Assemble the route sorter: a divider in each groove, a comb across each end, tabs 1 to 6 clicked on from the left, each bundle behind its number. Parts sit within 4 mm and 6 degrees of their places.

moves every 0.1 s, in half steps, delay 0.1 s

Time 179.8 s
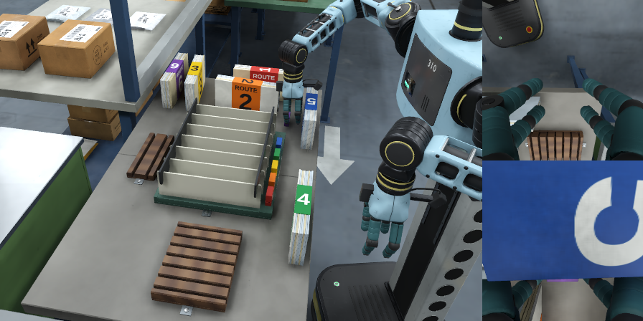C539 R544703563510600498481500402038t519473631i519527631m481527631r481473631e595621607 L562660392500600500483500402043t519530631i519470631m481471631r481530632e629611355

Rt500502500i500497500m500497500r500503500
Rt500504499i500492498m500492498r500508498
Rt500500501i500501500m500499500r500502500
R502498500m500498500
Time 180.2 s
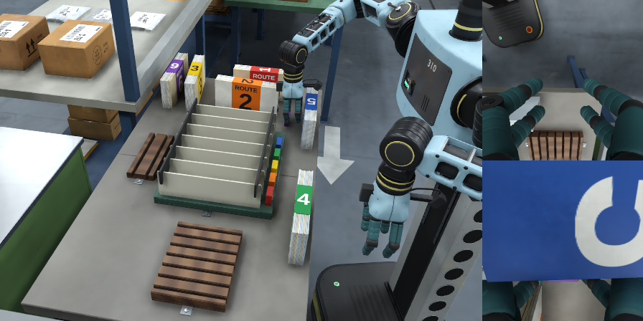C539 R544703563510600498481500402028t519477631i519521630m481525631r481475631e595621607 L562660392500600500483500402043t519530631i519470631m481471631r481530632e629611355

R502492500
R502480500t500499500
R500452496
R498424492m500497499
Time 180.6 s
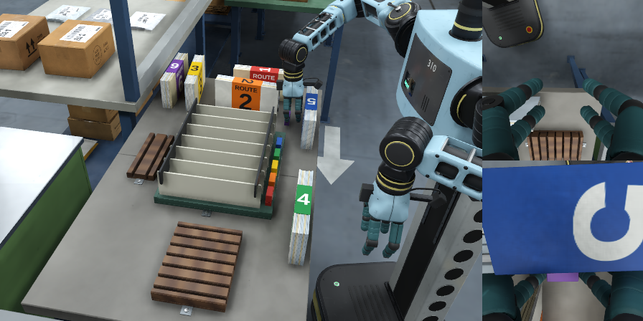C539 R544699563510600498481500402033t519475631i519524631m481526632r481474631e596620608 L562660392500600500483500402043t519530631i519470631m481471631r481530632e629611355

R493402474r500503500
R489396451
R482414421m500497499r500504499
R475442399r500504499e413530471
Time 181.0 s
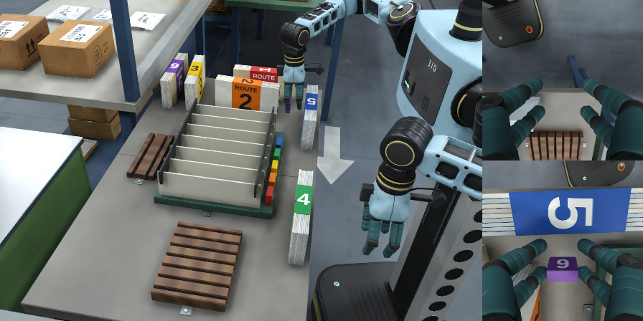C539 R542683556509600498481500402033t519475631i519524631m481525631r481474632e593619607 L562660392500600500483500402043t519530631i519470631m481471631r481530632e629611355

R470476382m500496499
R470506380500498500500r500504499
R475538399
R484560425
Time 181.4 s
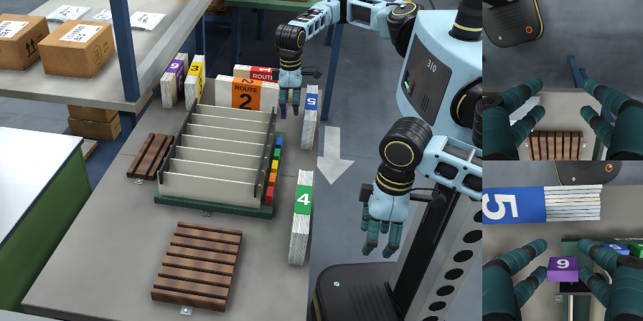C539 R536682536510599499482500402033t519475631i519524631m481526631r481475631e576627599 L562660391500600500482500402043t519530631i519470631m481471631r481530632e629611355

R494552458r500505499
Rm500495499
R502510496
hold
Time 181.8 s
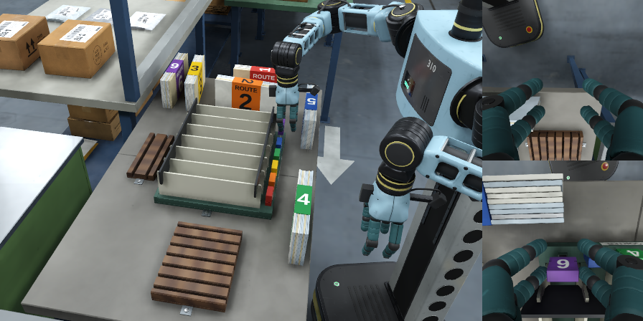C539 R535689531510599498482500402033t519475631i519524631m481526631r481475631e572631596 L562660392500600500482500402043t519530631i519470631m481471631r481530632e629611355

hold
hold
R500512502m500494500
R502522502502498500500r500506499
R502526502
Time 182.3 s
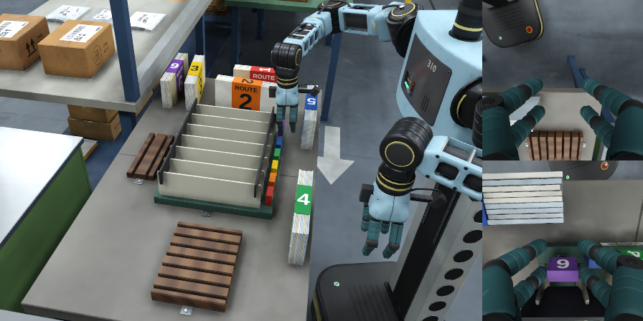C539 R535691531510600498482500402033t519475631i519524631m481525632r481475631e572631596 L562660391500600500483500402043t519530631i519470631m481471631r481530632e629611355

R502520500m500494499
R502516500500500500500
R502512500m500494498
R502508502r500506498
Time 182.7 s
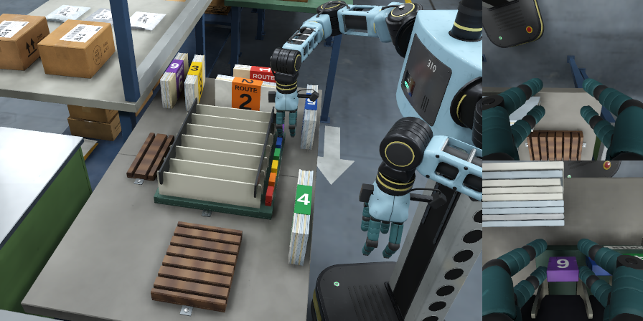C539 R535694531510599499483501402033t519475631i519524631m481525632r481475631e572632595 L562660391500600500483500402043t519530631i519470631m481471631r481530632e629611355

hold
Rm500494498
Rm500493498
Rr500507499
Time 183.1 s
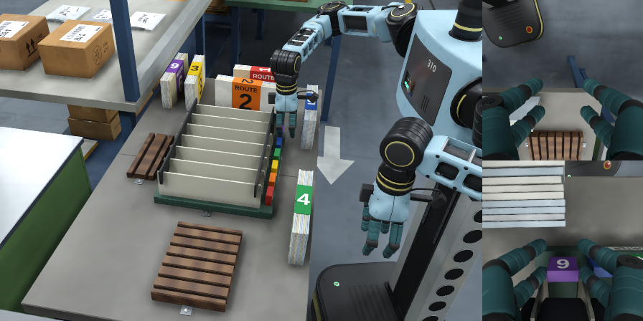C539 R535695531510600499483501402033t519475631i519524631m481525631r481475631e572632595 L562660392500600500483500402043t519530631i519470631m481471631r481530632e629611355

hold
R502500500
R502502502
Rt500495500i500506500m500499499r500501499
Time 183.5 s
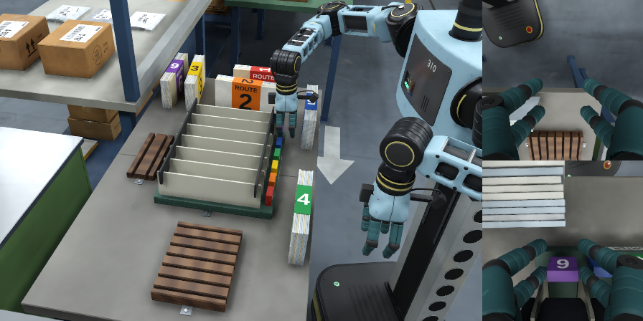C539 R535695531510600499483501402033t519475631i519524631m481525631r481475631e572633595 L562660392500600500483500402043t519530631i519470631m481471631r481530632e629611355

Rm500500499r500500499
Ri500505500m500501499
Rm500501499r500499499
Rm500501499
Rm500502500r500498500
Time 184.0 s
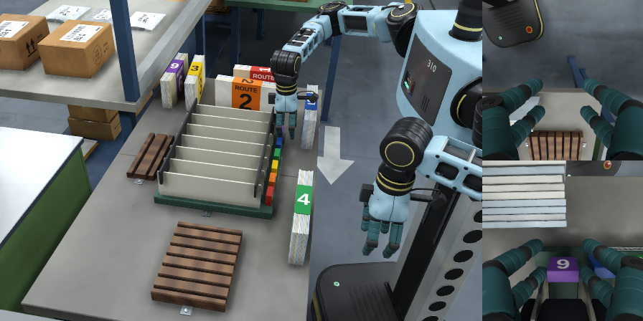C539 R535695531510600499483501402043t519470631i519529631m481527630r481473630e572633595 L562660392500600500483500402043t519530631i519470631m481471631r481530632e629611355

Rm500502501r500497501
Rm500502501
Rm500502501
hold
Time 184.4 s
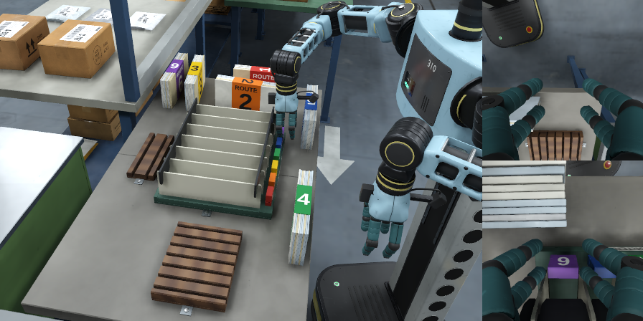C539 R535695531510600499483501402043t519470631i519530631m481529631r481471631e572632595 L562660392500600500483500402043t519530631i519470631m481471631r481530632e629611355

hold
R502478500m500502500
R504462504500500502500
R509464526501500510500m500501500
R513484551503502520500
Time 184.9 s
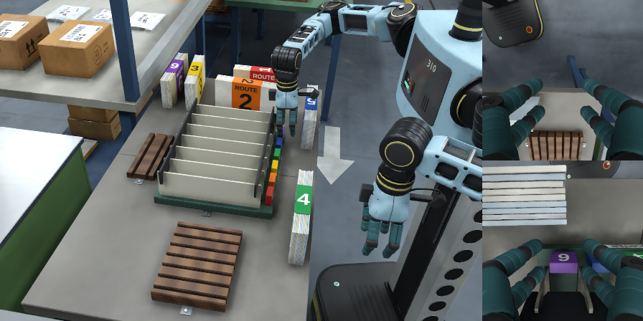C539 R535691532508600499483500402043t519470631i519530631m481530631r481471631e573631597 L562660391500600500483500402043t519530631i519470631m481471631r481530632e629611355

R514504547
R511520529501500510500
R503528510
R500532502
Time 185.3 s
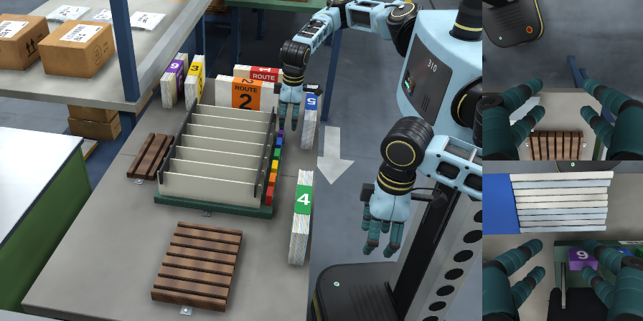C539 R537693538500600500482500402043t519470631i519530631m481530631r481471631e580629601 L562660392500600500483500402043t519530631i519470631m481471631r481530632e629611355

R500524500
hold
R502518506
Rm500503503
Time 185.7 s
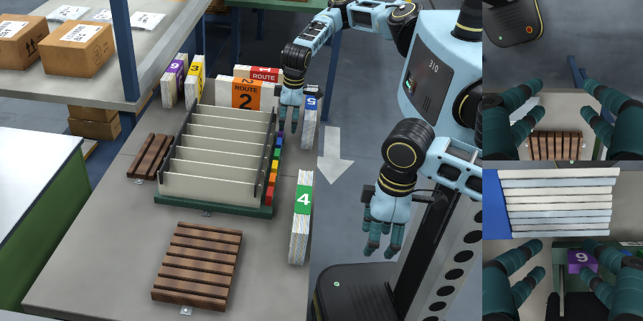C539 R537694538498600499482498402043t519470631i519530631m481528629r481471631e580629601 L563660391500600500483500402043t519530631i519470631m481471631r481530632e629611355

Rm500503504
Rm500503504
R502502504m500504504
R502478504m500504504
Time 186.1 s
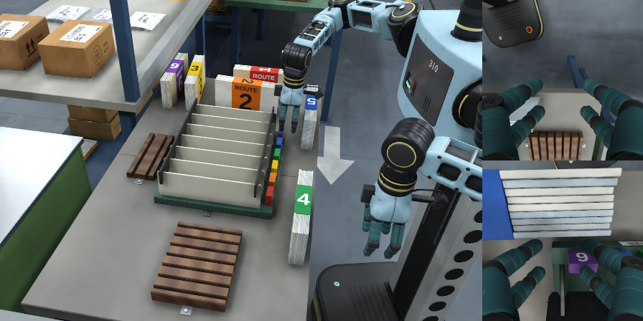C539 R537693538498600498482498402043t519470631i519530631m481528630r481471631e581628601 L563660391500600500483500402043t519530631i519470631m481471631r481530632e629611355

R502450504
R500418502502500498500
R504406500m500499499
R504408500m500498498
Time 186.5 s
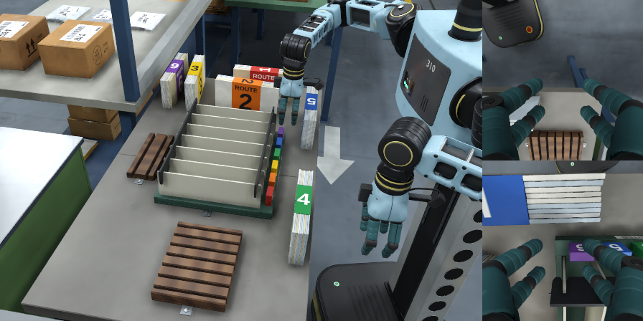C539 R537682538499600500482499402043t519470631i519530631m481532633r481471631e580626602 L562660392500600500482500402043t519530631i519470631m481471631r481530632e629611355

R504428500
Re494484500
hold
hold
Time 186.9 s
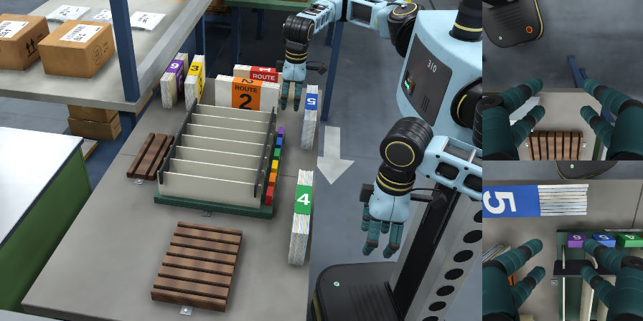C539 R537674538500600500482500402043t519470631i519530631m481530631r481471631e580623602 L562660392500600500483500402043t519530631i519470631m481471631r481530632e629612355

hold
R502498500
B501500501
B508496507
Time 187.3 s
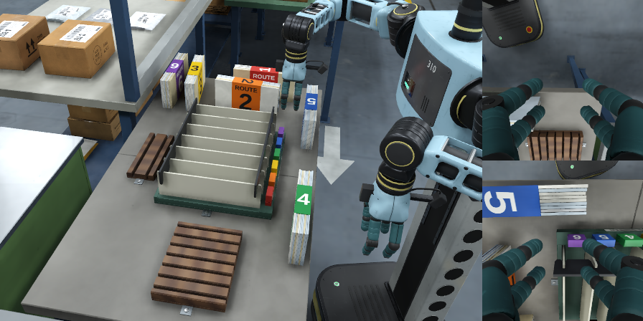C539 R537673538500600500482500402043t519470631i519530631m481530631r481471631e579623602 L562660391500600500483500402043t519530631i519470631m481471631r481530632e629612355

B522489519
B535482530
B542479535
B542479535
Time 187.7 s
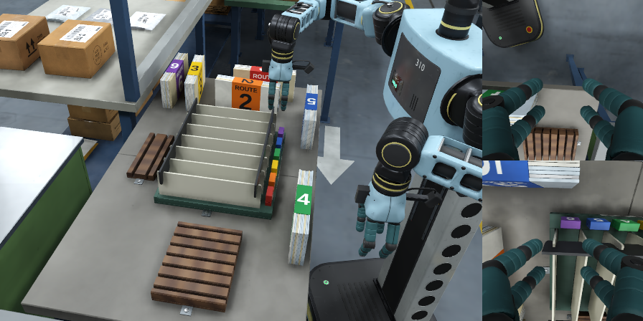C539 R519673536500600500490500400043t519470631i519530631m481530631r481471631e556623602 L556660392500600500490500400043t519530631i519470631m481471631r481530632e625612360

B534483529
B520490518
R516492497
hold
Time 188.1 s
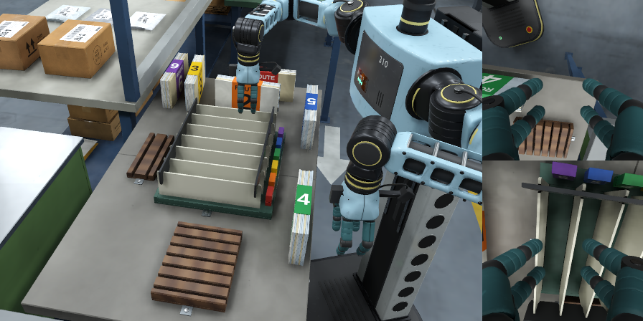C539 R505674533500600500496500400043t519470631i519530631m481530631r481471631e540623602 L550660392500600500496500400043t519530631i519470631m481471631r481530632e623611365

hold
hold
hold
hold
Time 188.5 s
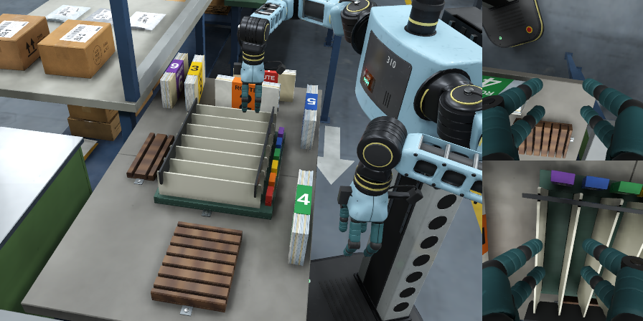C539 R506673533500600500496500400043t519470631i519530631m481530631r481471631e540623602 L551660391500600500496500400043t519530631i519470631m481471631r481530632e622612364

hold
hold
hold
hold
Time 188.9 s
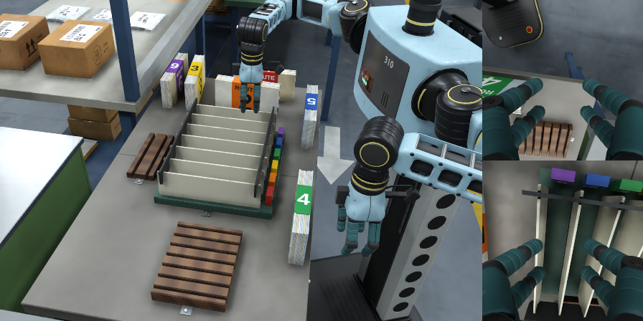C539 R506673533500600500496500400043t519470631i519530631m481530631r481471631e540623602 L552660391500600500496500400043t519530631i519470631m481471631r481530632e623612364

hold
R508500536500502500500t500498500i500502500m500502500r500497500
R516498573500504500500
R524498607500506500500t500498500i500502500
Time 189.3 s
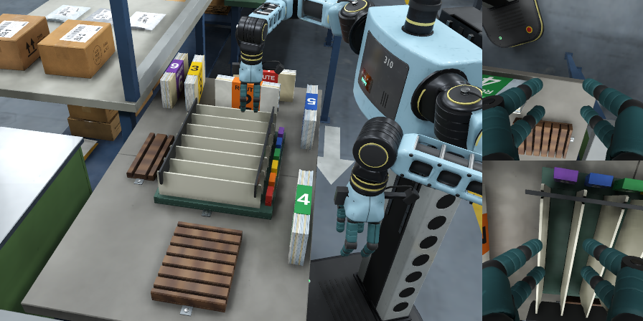C539 R507673538500600500495500400045t519469631i519531631m481531631r481469631e545621605 L551660391500600500496500400043t519530631i519470631m481471631r481530632e623612364

R530498624500506500500r500499500
R529500632500506500500
R527500632500506500500
R527500632502508500500
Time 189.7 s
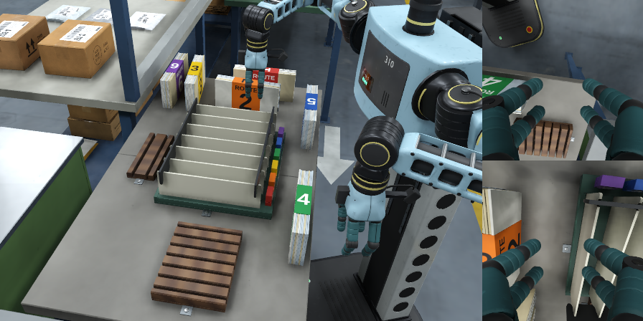C539 R511674560500600499491499400047t519468631i519531631m481531631r481468631e566612613 L551660391500600500496500400043t519530631i519470631m481471631r481530632e623612364

R529498632502508500500e612458504
R529498632502508500500e604466497
R529498632502508500500e589474491
R529500634502508498500e575474488
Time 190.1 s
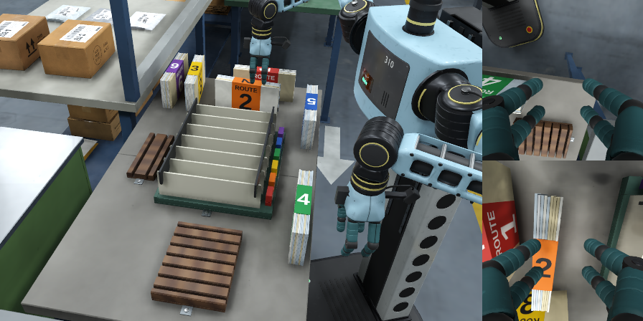C539 R516673582500600499487499401047t519468631i519531631m481531631r481468631e585605613 L551660391500600500496500400043t519530631i519470631m481471631r481530632e622612364

R529504632502508498500e563482487
R528510622
R522516605502504500500
R514512569
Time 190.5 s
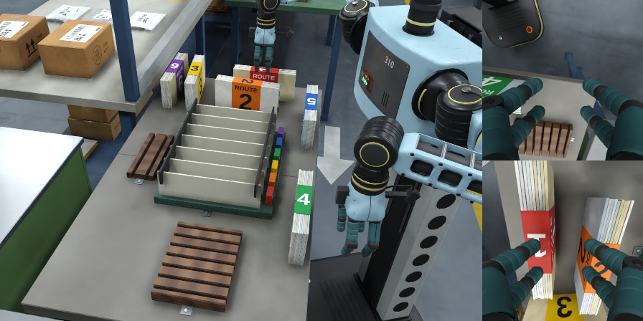C539 R520675603500600499483499401047t519468631i519531631m481531631r481468631e594603611 L551660391500600500496500400043t519530631i519470631m481471631r481530632e622612364

R508508534502502500500
R503502510
hold
hold
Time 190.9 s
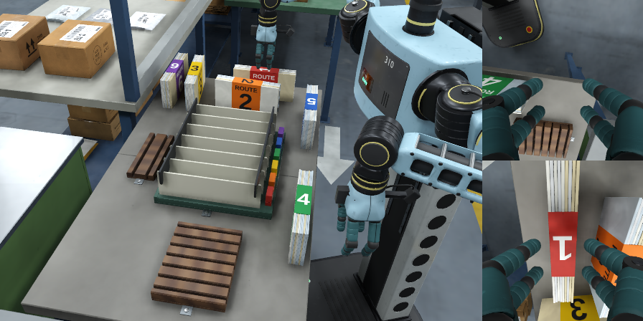C539 R521676608500600500482500402047t519468631i519531631m481531631r481468631e595602611 L551660391500600500496500400043t519530631i519470631m481471631r481530632e622612364

hold
R502514498
R502528498
R502544498
R502550498
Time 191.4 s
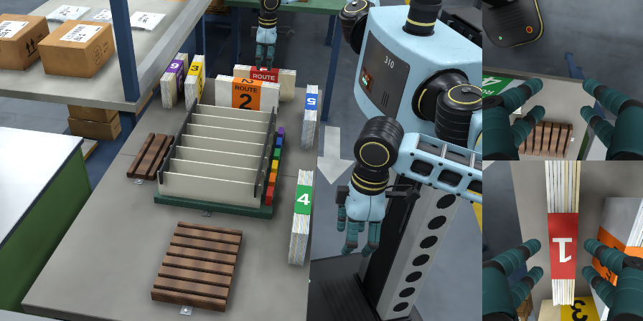C539 R521679608500600500482500402047t519468631i519531631m481531631r481468631e594602611 L551660391500600500496500400043t519530631i519470631m481471631r481530632e622612364

R502538500
hold
hold
R502500498t500505500i500495500m500495500r500505500
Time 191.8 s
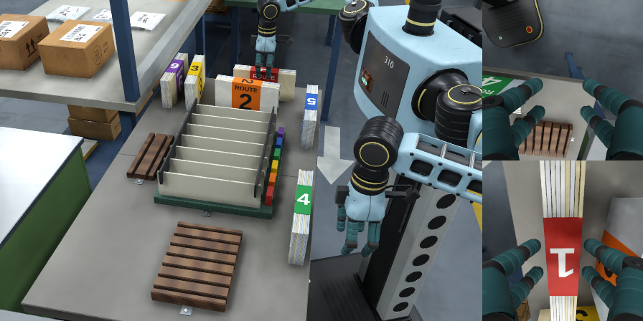C539 R521685608500600500482500402047t519468631i519531631m481531631r481468631e592603612 L551660392500600500496500400043t519530631i519470631m481471631r481530632e622612364

hold
Rt500505500m500495500r500505500
Rt500505500i500495500m500495500r500505500
Rt500504500i500495500m500495500r500505500
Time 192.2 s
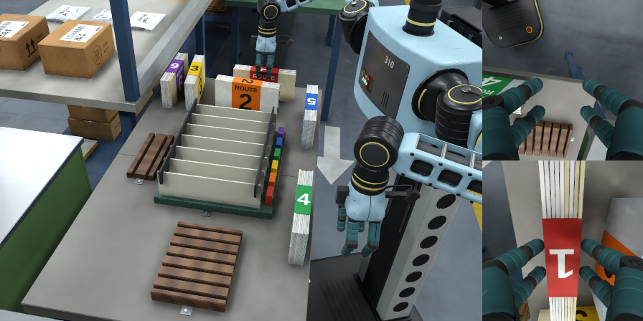C539 R521685607500600500482500402038t519473631i519527631m481527631r481473631e592603612 L551660391500600500496500400043t519530631i519470631m481471631r481530632e622612364

Rt500507498i500490498m500490497r500510497
Rt500513496i500481494m500481494r500519494
Rt500514495i500480493m500479492r500521492
Rt500512496i500482494m500481494r500518494
Rt500510497i500483495m500483495r500517495
Ri500484495r500516495
R502490500m500484495r500515495
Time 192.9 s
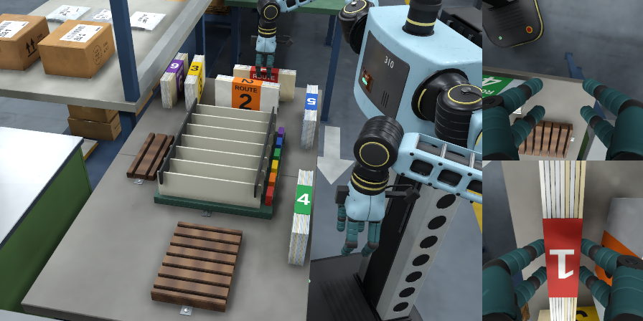C539 R521685607500600500483500402031t519477630i519524631m481524631r481477631e592603612 L551660391500600500496500400043t519530631i519470631m481471631r481530632e622612364

R502480500
R500450500
R500418498
R500388498e524496493
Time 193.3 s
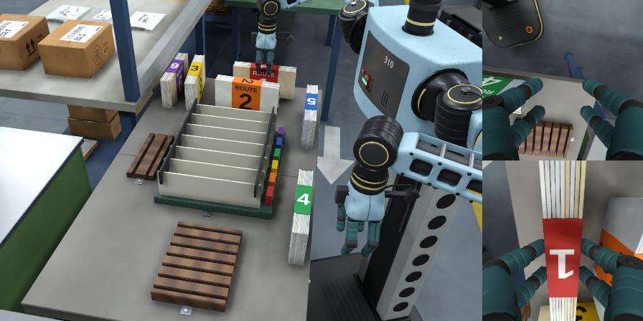C539 R521678608500600500482500402031t519477630i519524631m481524631r481477631e594602611 L551660392500600500496500400043t519530631i519470631m481471631r481530632e622612364

R500372492e520498495
R495372474e506498498
R489384449e486504505
R478416419e463506510
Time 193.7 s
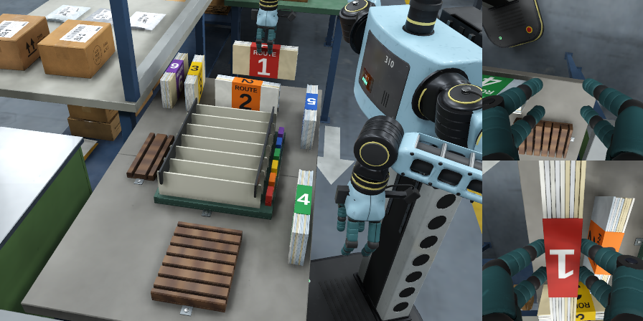C539 R520657604500600500482500402031t519477630i519524631m481524631r481477631e596602610 L551660392500600500496500400043t519530631i519470631m481471631r481530632e622612364

R470448394
R464476376
R463490370
R463496366
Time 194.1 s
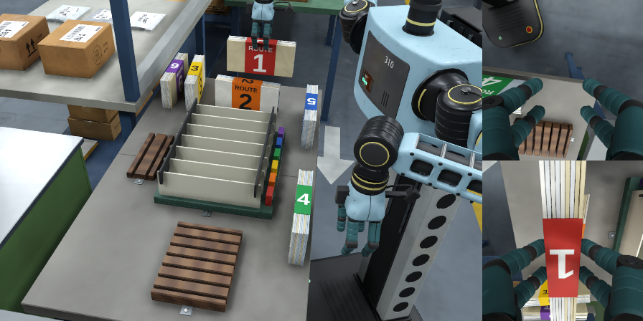C539 R514651585500600501482501402031t519477630i519524631m481524631r481477631e585603613 L551660391500600500496500400043t519530631i519470631m481471631r481530632e622612364

R463498366
R463498366
R463498366
R463498366
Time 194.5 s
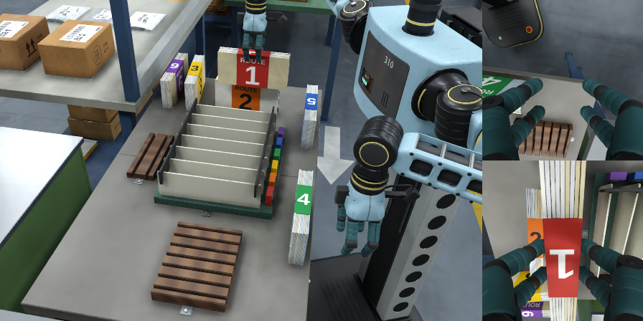C539 R507651562501600501482501402031t519477630i519524631m481524631r481477631e562611612 L551660391500600500496500400043t519530631i519470631m481471631r481530632e622612364

R463498368e357560446
R465498368e364554429
R465498368e374536417
R465498366e386514412
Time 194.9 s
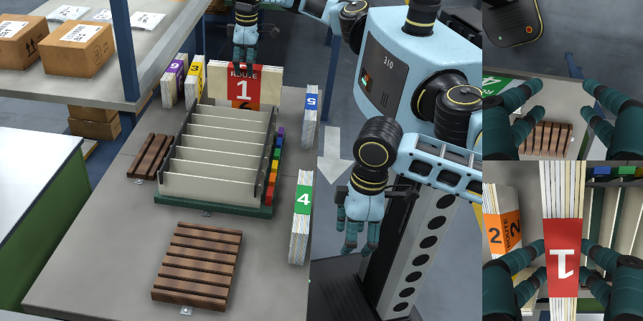C539 R501651540501600500482501402031t519477630i519524631m481524631r481477631e538621601 L551660391500600500496500400043t519530631i519470631m481471631r481530632e622612364

R465498368e401488409
R465498368e411468403
R465498370e423462402
R465498370e433460396 Le498498500
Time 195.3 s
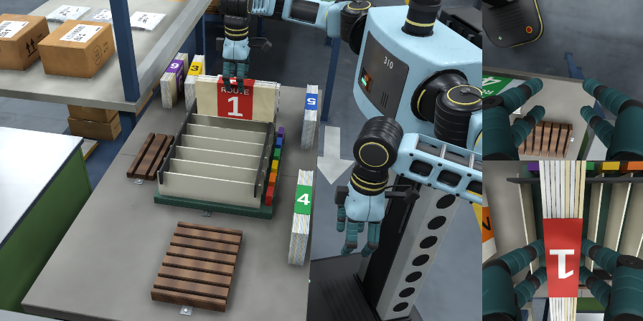C539 R494651517501600501482501402031t519477630i519524631m481524631r481477631e522618584 L551660391500600500496500400043t519530631i519470631m481471631r481530632e623612364

R463496372e444460393
R463498372e452472387
R463498372e460480380
R463498370
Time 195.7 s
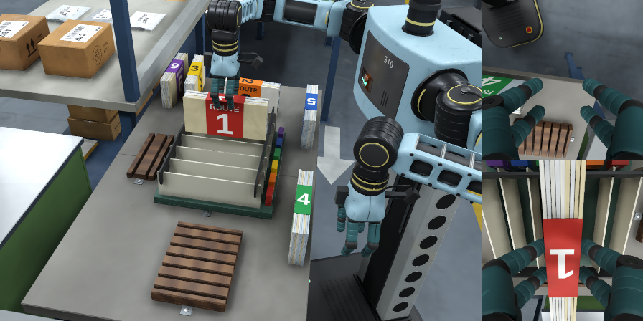C539 R487651495501600501482501402031t519477630i519524631m481524631r481477631e513613564 L551660391500600500496500400043t519530631i519470631m481471631r481530632e623612364

R463500372
R466506382
R471512400
R481510437
